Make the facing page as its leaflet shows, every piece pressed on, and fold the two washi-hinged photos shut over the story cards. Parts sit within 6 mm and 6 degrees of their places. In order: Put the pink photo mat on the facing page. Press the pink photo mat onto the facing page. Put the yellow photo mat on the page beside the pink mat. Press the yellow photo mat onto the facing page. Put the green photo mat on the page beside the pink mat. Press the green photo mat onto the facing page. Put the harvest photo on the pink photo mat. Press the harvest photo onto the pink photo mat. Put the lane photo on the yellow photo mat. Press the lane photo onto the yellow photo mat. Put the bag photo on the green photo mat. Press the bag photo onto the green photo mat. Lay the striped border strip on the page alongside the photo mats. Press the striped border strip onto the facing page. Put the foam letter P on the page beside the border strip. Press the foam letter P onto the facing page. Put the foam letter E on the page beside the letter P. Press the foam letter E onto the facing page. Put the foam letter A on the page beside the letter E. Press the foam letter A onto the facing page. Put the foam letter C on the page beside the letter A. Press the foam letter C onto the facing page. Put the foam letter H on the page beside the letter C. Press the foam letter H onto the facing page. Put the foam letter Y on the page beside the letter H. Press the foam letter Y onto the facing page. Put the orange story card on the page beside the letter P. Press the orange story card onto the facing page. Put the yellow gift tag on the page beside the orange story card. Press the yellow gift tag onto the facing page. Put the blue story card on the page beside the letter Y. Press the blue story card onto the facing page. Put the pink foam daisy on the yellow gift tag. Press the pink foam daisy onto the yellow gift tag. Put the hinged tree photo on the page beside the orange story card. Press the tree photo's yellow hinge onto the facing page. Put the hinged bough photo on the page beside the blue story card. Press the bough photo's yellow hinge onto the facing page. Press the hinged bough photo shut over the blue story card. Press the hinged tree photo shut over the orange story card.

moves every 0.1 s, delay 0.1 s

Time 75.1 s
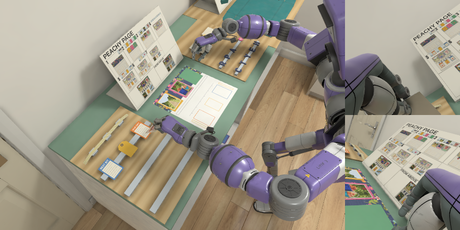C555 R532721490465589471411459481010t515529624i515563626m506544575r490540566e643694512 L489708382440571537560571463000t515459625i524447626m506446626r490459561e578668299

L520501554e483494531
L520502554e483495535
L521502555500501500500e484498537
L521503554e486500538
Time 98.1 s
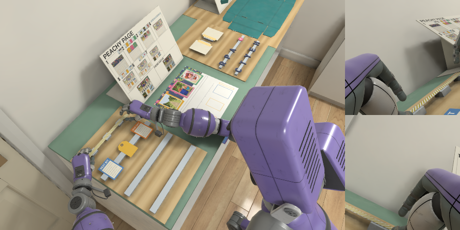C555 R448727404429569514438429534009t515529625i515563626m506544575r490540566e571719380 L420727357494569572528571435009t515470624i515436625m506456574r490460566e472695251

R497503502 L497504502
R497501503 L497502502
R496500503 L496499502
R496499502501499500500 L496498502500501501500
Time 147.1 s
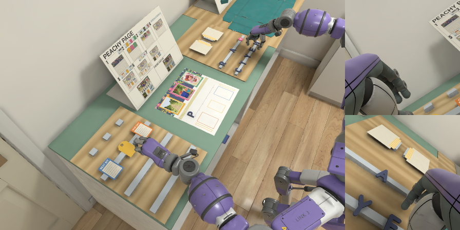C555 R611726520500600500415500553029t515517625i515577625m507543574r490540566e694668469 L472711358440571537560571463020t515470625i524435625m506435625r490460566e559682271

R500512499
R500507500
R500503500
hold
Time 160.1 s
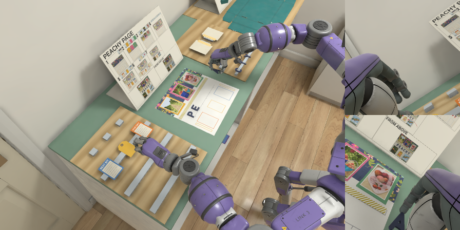C555 R553720467500600500414500551018t515523624i515569626m507543569r490541561e648666467 L472711358439571537560571463020t515470625i524435625m506435625r490460566e559682271

R473503454e467500484
R472504454500499500500e466497481
R472506454
R473508455500499500500
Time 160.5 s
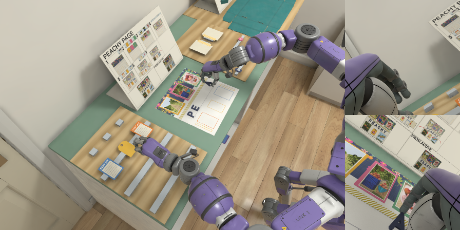C555 R541722447500600500413500550018t515523624i515569626m507543569r490541561e634666460 L472711358439571537560571463020t515470625i524435625m506435625r490460566e559682271

R480510466
R487510478
R494507489
R498503497
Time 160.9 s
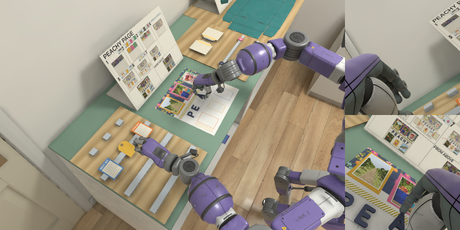C555 R533725433500600500413500549018t515523624i515569626m507543569r490541561e623669451 L472711358440571537560571463020t515470625i524435625m506435625r490460566e559682271

hold
hold
hold
hold
R501508500
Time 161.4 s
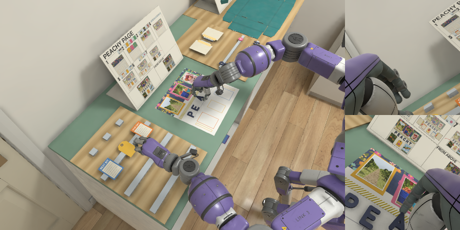C555 R532726432500600500413500549018t515523624i515569626m507543569r490541561e622669451 L472711358440571537560571463020t515470625i524435625m506435625r490460566e559682271

R501515500500499500500
R501515500
R500510500e500502500
R500507500
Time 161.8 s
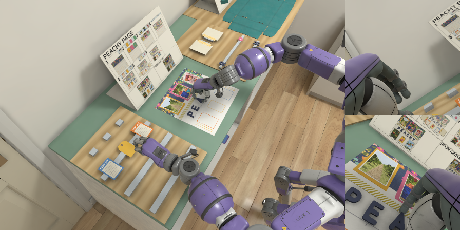C555 R532731432500600500413500549018t515523624i515569626m507543569r490541561e623672451 L472711358440571537560571463020t515470625i524435625m506435625r490460566e559682271

R500504500t500503499i501496499
Rt500501500i500499500
Rt500499500i500501500
Rt500499500i500502500
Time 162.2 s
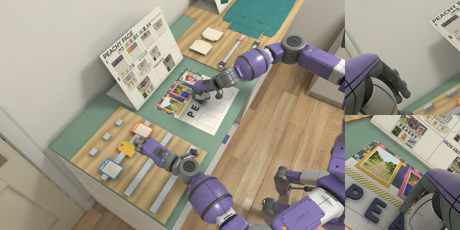C555 R532733432500600500413500549020t515522624i515569626m507543569r490541561e622672451 L472711358439571537560571463020t515470625i524435625m506435625r490460566e559682271

Rt500498500i500502500
Rt500498500i500503500
Rt500496500i500506500m500500501r500500501
Rt500498500i500505500m500500503r500499503
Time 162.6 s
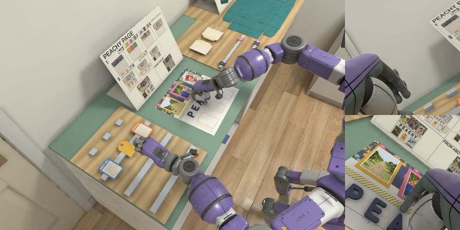C555 R532733432500600500413500548022t515520624i515572626m507543569r490541561e622672451 L472711358439571537560571463020t515470625i524435625m506435625r490460566e559682271

Ri500502500m500500504r500499504
Rm499500504
R500499500
R500494500r500500501
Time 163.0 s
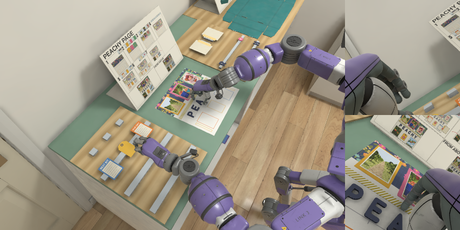C555 R532733432500600500413500548027t515518624i515576626m506543573r490540565e622672451 L472711358440571537560571463020t515470625i524435625m506435625r490460566e559682271

R502490499500500499500
R511491494497500495500
R519495489495500491500
R515501491496500493500
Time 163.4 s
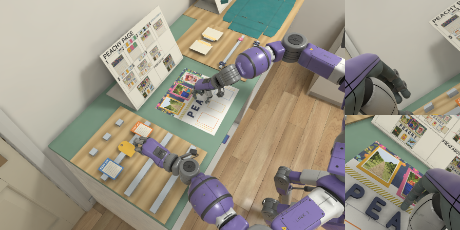C555 R536730430505600497413506549027t515518624i515576626m506543574r490540566e623671451 L472711358440571537560571463020t515470625i524435625m506435625r490460566e559682271

R506506497
R501508500
R500506500
hold
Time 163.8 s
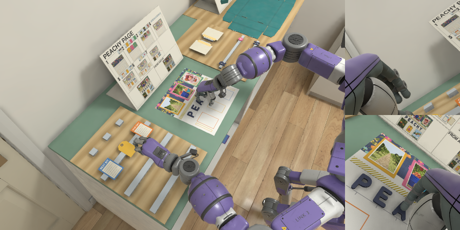C555 R538731428509599495413510548026t515518624i515576626m506543574r490540566e624671452 L472711358440571537560571463020t515470625i524435625m506435625r490460566e559682271

hold
hold
R504492504500500500500t500498500i500502500
R509482509i500503500e511487509
R517476520501501501500i500502500e521484516
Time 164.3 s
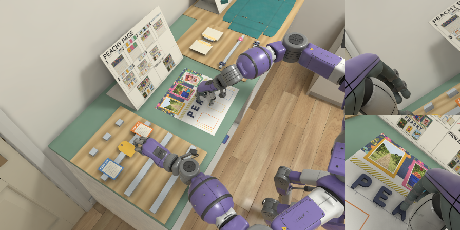C555 R539730429509600495413510548027t515518624i515576626m506543574r490540566e624671453 L472711358440571537560571463020t515470625i524435625m506435625r490460566e559682271

R526478528501501501500e530487521
R531482534501501502500i500499500e538491524
R533487536e540493522
R534491537501501501500
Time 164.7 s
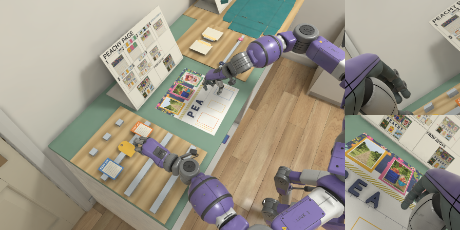C555 R548721440506600496413507550029t514516624i515578626m506543574r490540566e636665461 L472711358440571537560571463020t515470625i524435625m506435625r490460566e559682271

R533494536501501501500
R533496536501501501500
R534497537501501501500
R534499537501501502500e543501509
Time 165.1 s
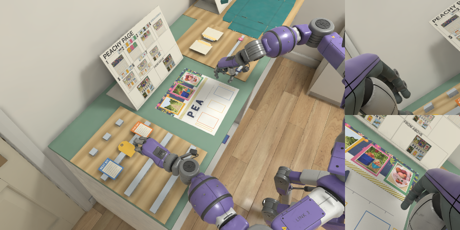C555 R563718455504600498414504551029t514516624i515577626m506543574r490540566e654665468 L472711358440571537560571463020t515470625i524435625m506435625r490460566e559682271

R533501536501501502500e542499506
R533502537501501501500
R532504536501501501500
R527509530
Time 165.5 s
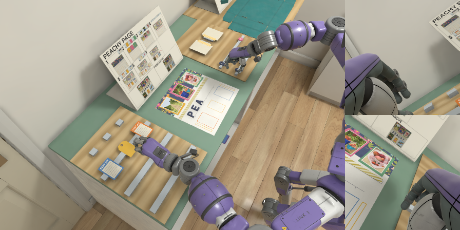C555 R577718471501600499415501552029t514516624i515577626m506543574r490540566e672665471 L472711358439570537560571463020t515470625i524435625m506435625r490460566e559682271

R520509521501501501500
R511507511
hold
R500500501
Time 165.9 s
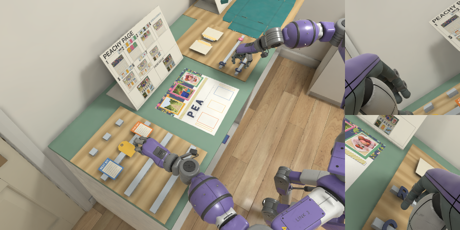C555 R585722481500600500415500553029t514516624i515577626m506543574r490540566e682667471 L472711358440571537560571463020t515470625i524435625m506435625r490460566e559682271

hold
R500501500
R500508499499500500500
R500516498
